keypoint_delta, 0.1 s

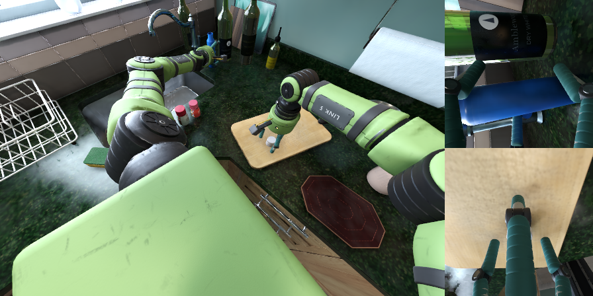R 179 451 303, 0 100 0, 82 0 -57, 69. L -46 411 847, 30 28 91, 41 83 -39, 90. Camera 1395, 0 86 52, 100 0 0

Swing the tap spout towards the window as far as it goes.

R500478499 L499499498
